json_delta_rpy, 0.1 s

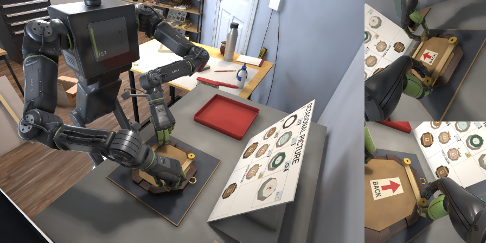R 597 -181 57, -1 -1 -100, 63 78 -1, 29, tips 15 25 125, 24 69 126, 6 68 125, -10 41 62, -21 40 56. L 436 -62 57, 1 1 -100, -93 36 0, 27, tips 15 -26 124, 23 -67 125, 6 -68 125, -10 -43 56, -22 -42 51. Base. Camera 876 -457 632, -50 59 -64, 75 67 4

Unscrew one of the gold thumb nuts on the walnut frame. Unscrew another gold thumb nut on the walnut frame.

{"right": {"rotation": {"roll": 0.1, "pitch": -0.1, "yaw": -10.0}, "grip": 0.29, "ring": {"ring_x": 0.1, "ring_y": -0.1, "ring_z": 1.2}}, "left": {"rotation": {"roll": 0.0, "pitch": 0.1, "yaw": -10.8}, "grip": 0.29, "ring": {"ring_x": 0.0, "ring_y": 0.3, "ring_z": 1.9}}}
